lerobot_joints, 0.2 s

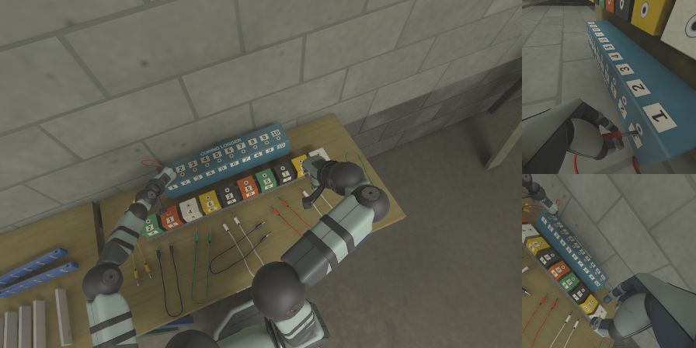R joints 165 -11 -74 100 -76 -35 2, 390 -383 1233, 0 0 -100, 100 0 0, 15, tips 13 20 104, 12 59 106, 5 36 62, -8 34 55. L joints 106 4 37 53 3 -3 -98, 759 43 955, 70 19 -69, -33 94 -7, 2, tips 10 -28 105, 14 -49 106, 6 -38 54, -8 -36 48. Torso joints 701. Base. Camera 120 -172 1915, 45 -12 -89, -38 -92 -6
{"right_j1.pos": 165.1, "right_j2.pos": -11.1, "right_j3.pos": -74.1, "right_j4.pos": 99.7, "right_j5.pos": -75.7, "right_j6.pos": -35.4, "right_j7.pos": 2.2, "right_grip.pos": 19, "right_thumb_x.pos": 12.6, "right_thumb_y.pos": 19.7, "right_thumb_z.pos": 104.2, "right_index_x.pos": 12.4, "right_index_y.pos": 59.0, "right_index_z.pos": 105.7, "right_middle_x.pos": 5.2, "right_middle_y.pos": 36.5, "right_middle_z.pos": 62.1, "right_ring_x.pos": -8.4, "right_ring_y.pos": 33.9, "right_ring_z.pos": 55.4, "left_j1.pos": 105.7, "left_j2.pos": 4.2, "left_j3.pos": 37.1, "left_j4.pos": 52.6, "left_j5.pos": 3.1, "left_j6.pos": -3.1, "left_j7.pos": -98.1, "left_grip.pos": 3, "left_thumb_x.pos": 9.9, "left_thumb_y.pos": -28.3, "left_thumb_z.pos": 104.9, "left_index_x.pos": 14.2, "left_index_y.pos": -49.0, "left_index_z.pos": 106.3, "left_middle_x.pos": 5.7, "left_middle_y.pos": -37.6, "left_middle_z.pos": 53.8, "left_ring_x.pos": -8.2, "left_ring_y.pos": -35.7, "left_ring_z.pos": 48.0, "t1.pos": 701.5, "forward.pos": 0.0, "left.pos": 0.0, "turn_left.pos": 0.0}

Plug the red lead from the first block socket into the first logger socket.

{"right_j1.pos": 165.1, "right_j2.pos": -11.1, "right_j3.pos": -74.0, "right_j4.pos": 99.6, "right_j5.pos": -75.7, "right_j6.pos": -35.4, "right_j7.pos": 2.3, "right_grip.pos": 19, "right_thumb_x.pos": 12.0, "right_thumb_y.pos": 20.0, "right_thumb_z.pos": 105.0, "right_index_x.pos": 12.2, "right_index_y.pos": 59.2, "right_index_z.pos": 105.7, "right_middle_x.pos": 5.1, "right_middle_y.pos": 36.5, "right_middle_z.pos": 62.3, "right_ring_x.pos": -8.4, "right_ring_y.pos": 33.9, "right_ring_z.pos": 55.5, "left_j1.pos": 105.9, "left_j2.pos": 4.2, "left_j3.pos": 37.0, "left_j4.pos": 52.8, "left_j5.pos": 3.3, "left_j6.pos": -3.4, "left_j7.pos": -98.0, "left_grip.pos": 0, "left_thumb_x.pos": 13.9, "left_thumb_y.pos": -46.3, "left_thumb_z.pos": 98.9, "left_index_x.pos": 16.2, "left_index_y.pos": -32.6, "left_index_z.pos": 99.4, "left_middle_x.pos": 5.7, "left_middle_y.pos": -37.6, "left_middle_z.pos": 52.9, "left_ring_x.pos": -8.2, "left_ring_y.pos": -35.7, "left_ring_z.pos": 47.1, "t1.pos": 701.4, "forward.pos": 0.0, "left.pos": 0.0, "turn_left.pos": 0.0}
